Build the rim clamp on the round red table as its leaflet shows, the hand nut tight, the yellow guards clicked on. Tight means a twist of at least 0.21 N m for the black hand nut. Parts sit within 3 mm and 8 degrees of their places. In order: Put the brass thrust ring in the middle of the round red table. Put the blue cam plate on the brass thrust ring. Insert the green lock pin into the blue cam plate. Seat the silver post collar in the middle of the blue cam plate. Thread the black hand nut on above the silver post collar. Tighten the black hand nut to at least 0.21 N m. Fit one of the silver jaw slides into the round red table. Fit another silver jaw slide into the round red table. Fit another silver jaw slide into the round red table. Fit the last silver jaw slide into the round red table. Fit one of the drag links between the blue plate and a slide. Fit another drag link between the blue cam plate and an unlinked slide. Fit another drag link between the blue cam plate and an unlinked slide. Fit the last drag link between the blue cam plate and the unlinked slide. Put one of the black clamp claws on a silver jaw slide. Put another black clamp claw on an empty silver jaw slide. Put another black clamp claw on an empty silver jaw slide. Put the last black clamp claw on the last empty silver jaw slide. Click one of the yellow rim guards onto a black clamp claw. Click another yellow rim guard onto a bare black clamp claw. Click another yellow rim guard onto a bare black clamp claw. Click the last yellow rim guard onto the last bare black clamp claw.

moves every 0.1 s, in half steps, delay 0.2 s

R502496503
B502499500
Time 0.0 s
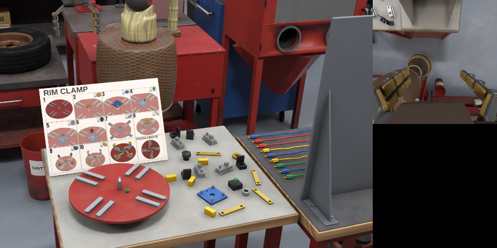C528 R405670740500600500408500461132e447551822

B506497500
B512494500
B518491500
R499500498 B523489500
B528487499
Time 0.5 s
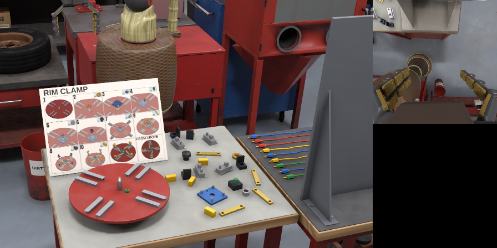C528 R405670736500600500408499461132e446551819

B533484499
B537482500
B540481500
B542480499
B543479499
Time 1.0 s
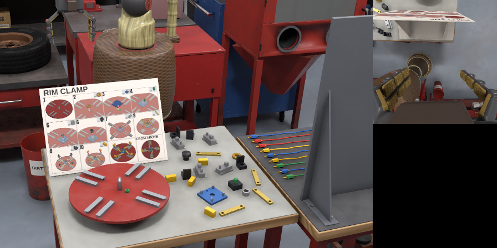C528 R403670716500600500408500461132e445551801

B543478500
R501496504 B543479500
B542480499
B540481499
B537482500
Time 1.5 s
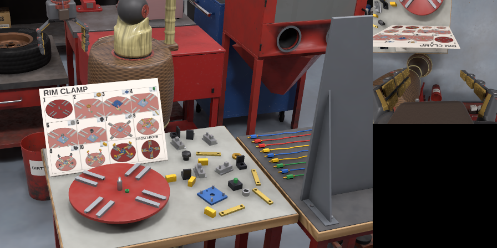C528 R401670690500600500408500461132e444551775

B533484500
B529486500
B524488500
B518491500
B512494500
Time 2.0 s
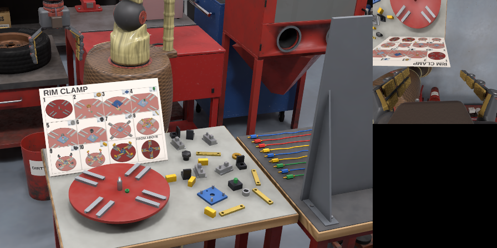C528 R400670670500600500408500461132e443551754

B506497500
hold
hold
hold
hold
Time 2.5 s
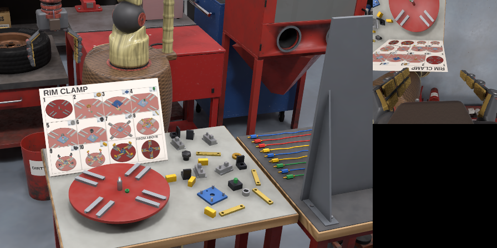C528 R400670666500600500408500461132e443551748

hold
hold
hold
hold
hold
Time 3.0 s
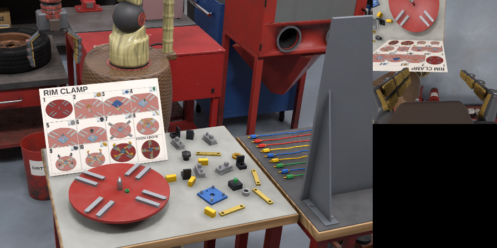C528 R400670665500600500408500461132e442551747

R501496502e500510500
R501496502e503520505
Re506526508
Re506528508
Re504526507
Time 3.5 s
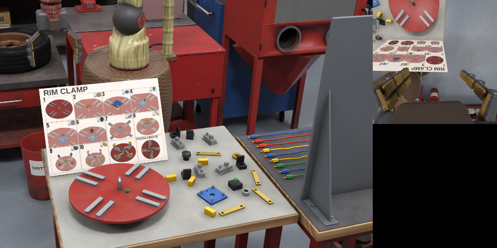C528 R400670665500600500408500461132e443553748

Re502522503
R501498502
hold
hold
hold
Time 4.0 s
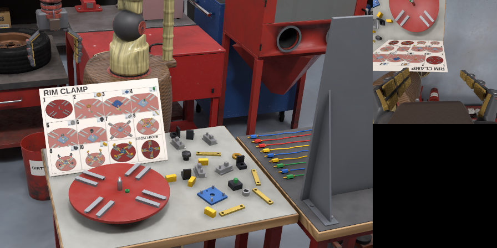C528 R400670665500600500408500461132e444559750

hold
hold
R523506506500500500460
R549516508500500500460
R580526511500500500460
R603534513
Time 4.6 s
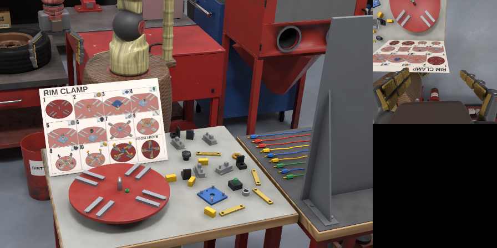C528 R403671665500600500408500462132e444559751

R614540512499500498460
R619542512499500498460
R619542512499498498460
R620542514501498497460
R618544515499500496460
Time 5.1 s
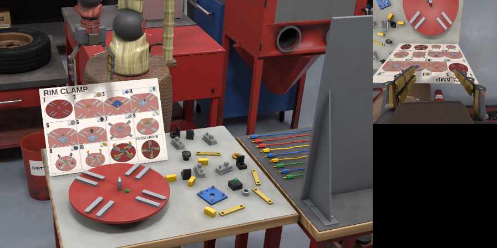C528 R432682667498600500408498462104e449559755

R619544512499500496461
R619544512
R619542512
R619542512
R619544512
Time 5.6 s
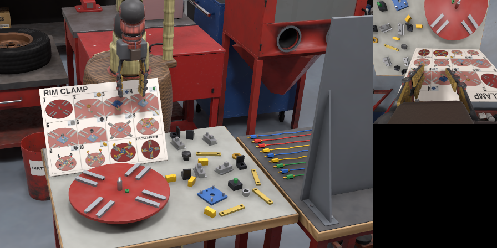C528 R465695670498600500408498461058e453560752

R619544512
R618544510
R618542510
R618542510
R618544510
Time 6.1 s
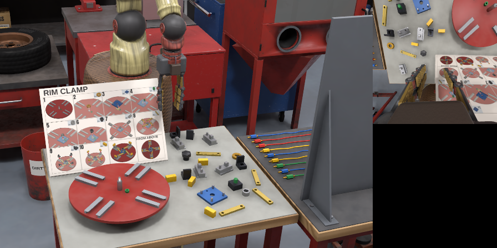C528 R498708673498600500408498461051e464564740

R618544510
R618544510
R616546511
R613552511499498498500
R608558510
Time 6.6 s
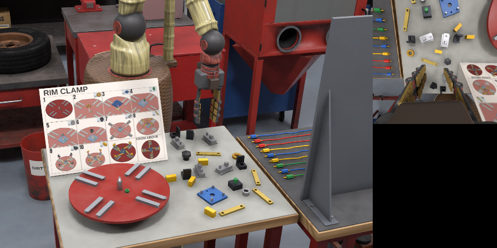C528 R531721675498600500408499461051e483572729

R597568508499500496500
R581572506
R548562504
R521546503
R504524502
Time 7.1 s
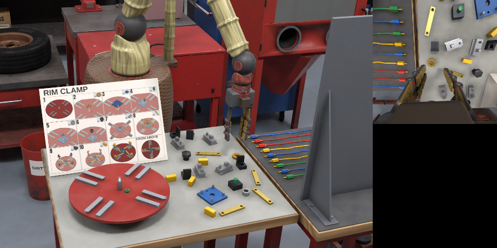C528 R557739677498600500408498461051e505587721

hold
hold
hold
R499498498
R499506496
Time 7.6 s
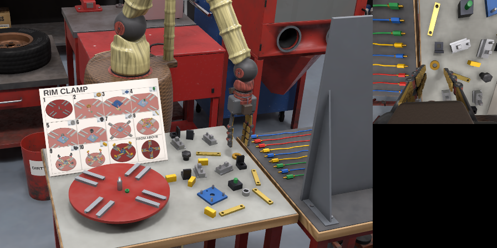C528 R559744678500600500408500461051e509591719

R500518493497500499500
R499530496
R499538498
R497540499
R497532499
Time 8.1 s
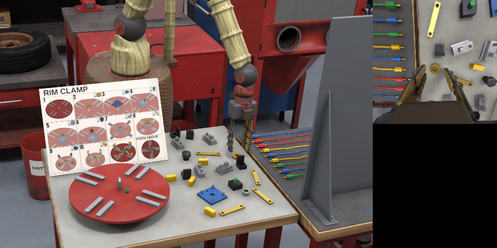C528 R559749676500600499408499461051e511594718

R497518502
R497506502
hold
hold
R498496501500500500474
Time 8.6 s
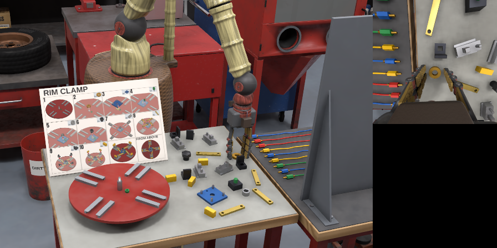C528 R559756676500600499408499461051e514600715

hold
hold
hold
hold
hold
hold
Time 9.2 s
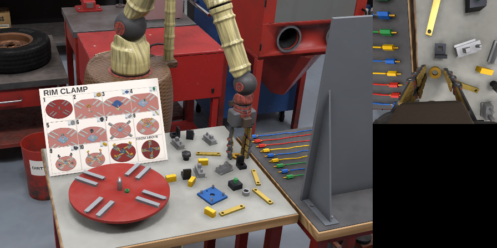C528 R559756676500600499408499461046e514600715

hold
hold
hold
hold
hold
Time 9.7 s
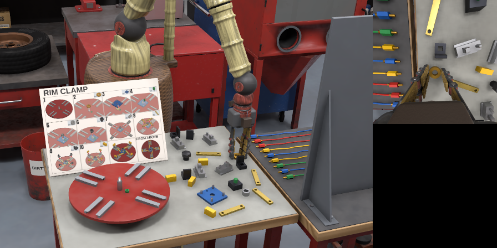C528 R559756676500600499408499461034e514600715

hold
hold
R496494501
R494492502
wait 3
R488478493499498498500
R476460482499494498500
